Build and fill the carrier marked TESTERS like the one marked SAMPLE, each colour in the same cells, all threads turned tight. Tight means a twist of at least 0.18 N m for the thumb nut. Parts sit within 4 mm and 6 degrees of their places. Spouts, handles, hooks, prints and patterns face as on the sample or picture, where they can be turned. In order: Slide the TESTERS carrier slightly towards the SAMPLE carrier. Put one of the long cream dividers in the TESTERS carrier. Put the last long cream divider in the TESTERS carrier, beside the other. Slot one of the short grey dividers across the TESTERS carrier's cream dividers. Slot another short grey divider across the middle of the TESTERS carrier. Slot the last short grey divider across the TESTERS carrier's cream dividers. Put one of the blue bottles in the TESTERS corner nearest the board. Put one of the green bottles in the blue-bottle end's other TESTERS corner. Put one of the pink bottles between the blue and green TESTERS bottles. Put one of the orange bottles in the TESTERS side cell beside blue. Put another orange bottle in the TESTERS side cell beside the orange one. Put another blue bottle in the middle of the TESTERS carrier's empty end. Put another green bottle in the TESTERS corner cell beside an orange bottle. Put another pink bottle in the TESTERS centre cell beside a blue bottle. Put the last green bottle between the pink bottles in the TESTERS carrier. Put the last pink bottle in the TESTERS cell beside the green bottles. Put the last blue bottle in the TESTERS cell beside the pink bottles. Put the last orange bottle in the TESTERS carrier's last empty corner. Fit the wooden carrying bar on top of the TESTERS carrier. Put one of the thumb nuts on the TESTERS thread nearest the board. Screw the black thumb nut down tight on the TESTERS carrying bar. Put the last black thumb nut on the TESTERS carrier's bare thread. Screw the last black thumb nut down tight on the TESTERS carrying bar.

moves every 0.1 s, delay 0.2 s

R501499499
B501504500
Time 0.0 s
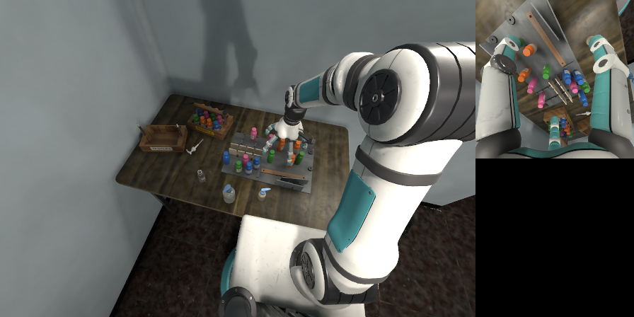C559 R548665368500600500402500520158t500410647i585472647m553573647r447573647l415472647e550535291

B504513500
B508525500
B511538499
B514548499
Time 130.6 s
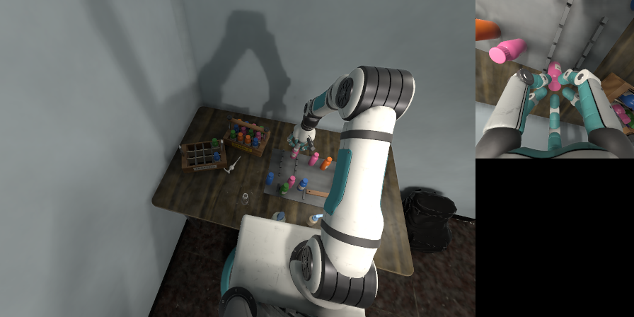C559 R577702391500600500432500573029t500478646i522493646m513519646r487518646l479493646e565563323

hold
R500499499
Rt500501500i499500500m500499500r501500500l501501500
Rt500504500i496501500m498496500r502497500l504502500
hold
Rt500504500i496502500m497496500r502497500l505501500
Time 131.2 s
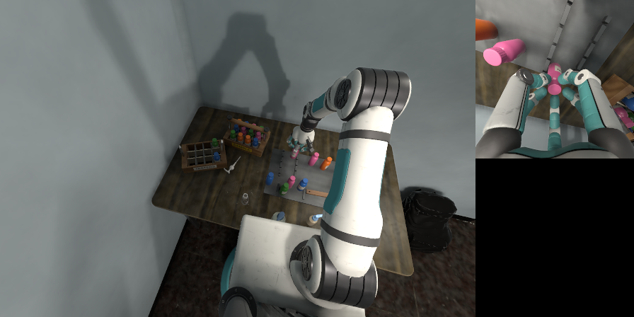C559 R577704391500600500432500573028t500478646i521493646m513518647r487518646l479494647e565565324

Rt500504500i496502500m497496500r503497500l505501500
Rt500504500i496502500m500499500r503497500l503501500
Rt500499500i501500500r501498500l500500499
Rt500504497i493502496m495493495r503495496l508502495
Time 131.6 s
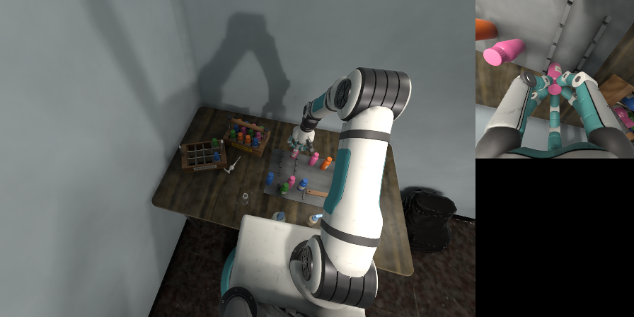C559 R577703391500600500432500573021t500482647i518494647m511515647r489515647l483495648e565565324

Rt500509494i487504492m490487491r507489492l515504491
Rt500514493i482506489m488484489r510486490l519506489
R501497499
R501487499t500512494
R499475499
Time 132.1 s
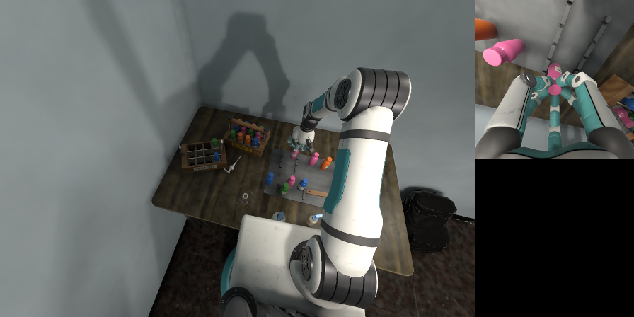C559 R577704391500600500432500573018t500483646i516494646m510514646r490514645l484495646e565565324

R492462499500497500500
R484455498500492500500
R474456499500487500500
R466463499499484500500
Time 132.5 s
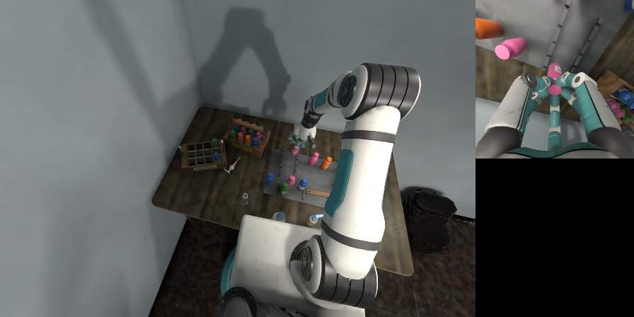C559 R575692391500600501430500571018t500483646i516495646m510514646r490514645l484495646e562556318

R460471499499482500500
R458476500500481500500
R456479499500481500500
R455480499500481501500l517504490
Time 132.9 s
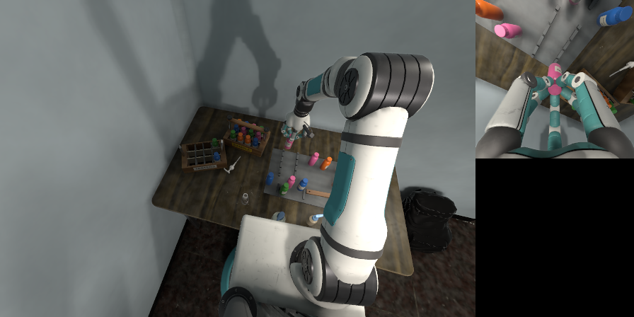C559 R562678391500600500417500555018t500483646i516495646m510514646r490514645l484495646e556550313

R455481499500481501500
R455481499500482500500
R455481499500482500500
R455481499500481501500
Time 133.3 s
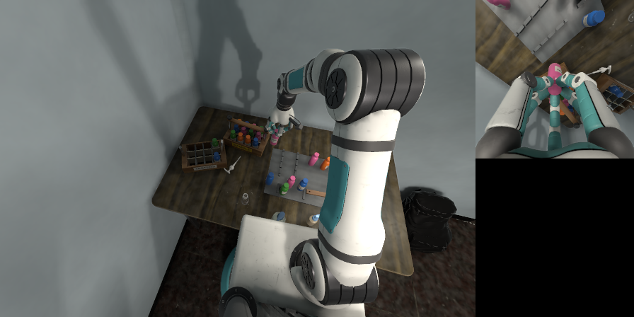C559 R540669392500600500404500526018t500483646i516495646m510514646r490514645l484495646e546546308

R455482499500481501500
R455482499500481500500
R454484499500481500500
R454485499500482501500
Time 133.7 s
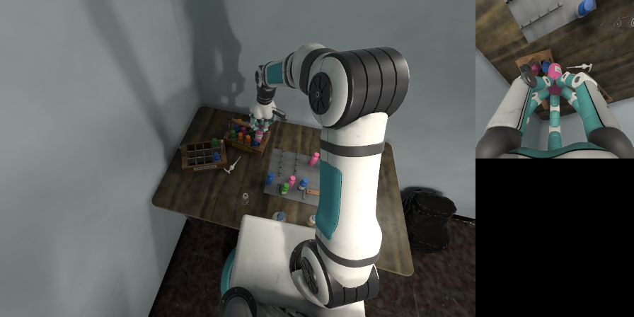C559 R520662392500600500400500499018t500483646i516495646m510514646r490514645l484495646e539546306

R453488499500482501500
R453491499500481501500
R452496499500481500500
R453502499500482500500
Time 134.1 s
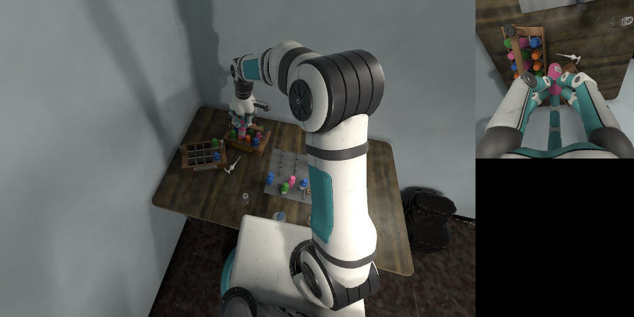C559 R503657392500600500403500475018t500483646i516495646m510514646r490514645l484495646e533547306

R455511499500482501500
R460521499500482501500
R469532499500483501500
R478538499501486500500
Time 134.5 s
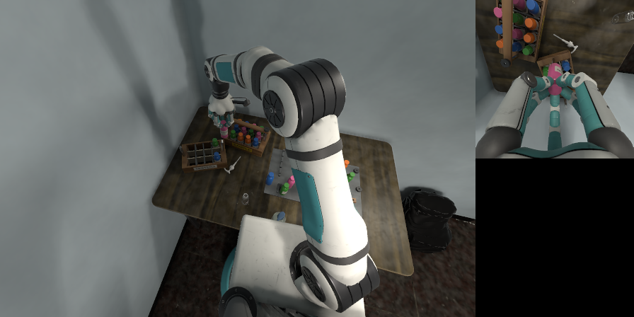C559 R480659392500600500416500446018t500483646i516495646m510514646r490514645l484495646e522555310

R488536499501491500500
R495529498500496501500
R500516499
hold
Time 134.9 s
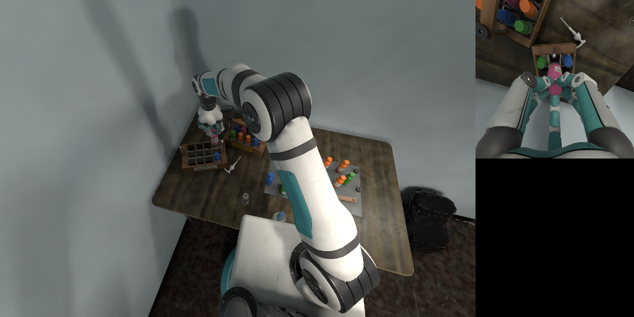C559 R472675392501600500427500432018t500483646i516495646m510514646r490514645l484495646e516563315

R501498499501500500500
hold
hold
R502510499500502500500
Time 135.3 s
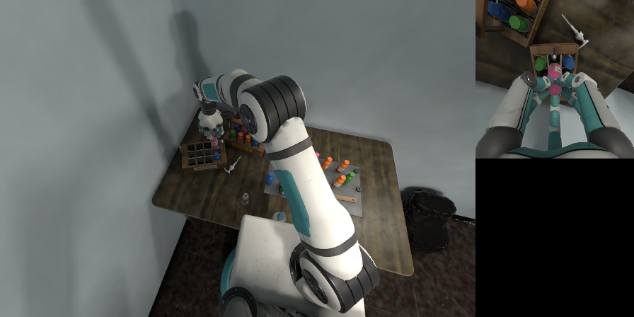C559 R472678392500600500427500432018t500483646i516495646m510514646r490514645l484495646e516564315

R502523500500503500500t500512493m488486490r508487492l517503491
R502534500
R501538500
R501538499
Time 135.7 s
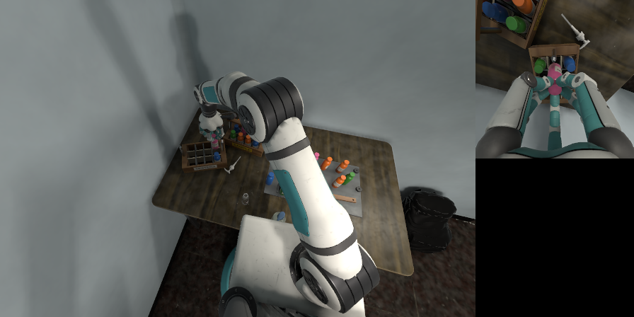C559 R472684392500600500425500434018t500483646i516495646m510514646r490514645l484495646e515568318

R501533498
R501525498
R501517499
R500508499
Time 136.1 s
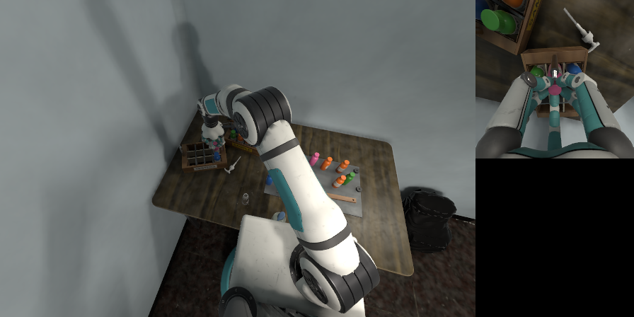C559 R472700392501600500425500434018t500483646i516495646m510514646r490514646l484495646e512576322

Rm490485490r509487491l518504490
hold
R501499499
Rt500509495i487504493m492489493r507490494l513503493
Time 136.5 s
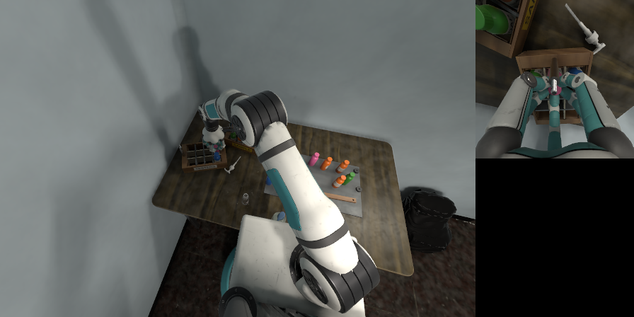C559 R472704392500600500425500434018t500483646i516495646m510514646r490514646l484495646e512578322

Rt500503498i496501498m497496498r502497498l505501498
Rt500499500i501500500m500501500r499500500l499500500
Rr499501500
Rm500501500
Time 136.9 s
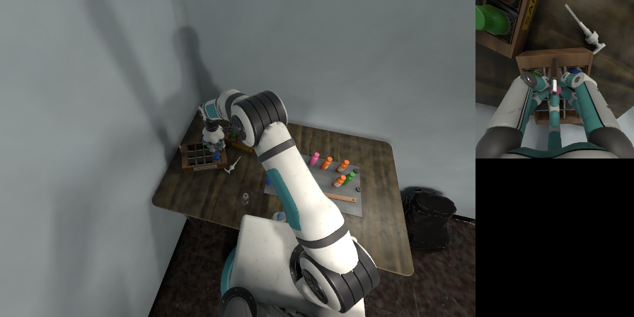C559 R472704392500600500425500434019t500483646i517495646m510514646r490514646l484495646e512578322

Rt500499500i501500500m500501500r500501500l499500500
Rt500498500i502499500m501502500r499502500l498499500
Rt500497499m502502499
Rt500499499m501501499l498499499
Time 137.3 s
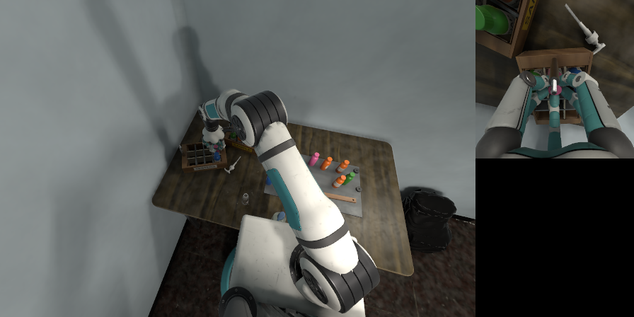C559 R472704392500600500425500434023t500481646i519494646m511516647r488516646l482494647e512578322

Rr500500499
R501496499l499500500
R501485499t500500501
R502471499
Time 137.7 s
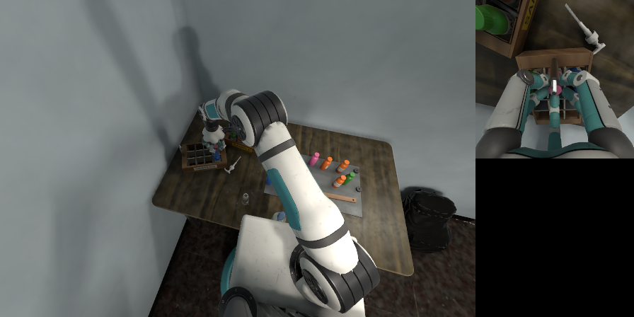C559 R472704392500600500425500434026t500479645i520494646m512517646r488517645l480494646e512578322

R505458498500501501500t500499501m501501501r499501501l499499501
R512454497500502500500i501500500l499499500
R528464495500505500500t500499500
R543480493500509500500r499501501
